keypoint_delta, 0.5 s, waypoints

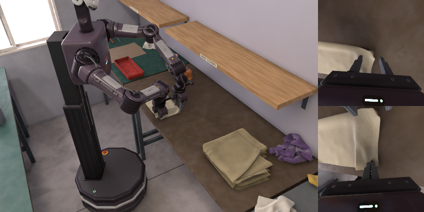R -71 1159 1466, -5 95 32, 47 31 -83, 2. L 47 1125 1511, -7 100 6, 45 9 -89, 50. Base. Camera 1176, -4 59 80, 100 7 0

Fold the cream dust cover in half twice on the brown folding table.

R498502497498499502502501494 L500500501 B500500500
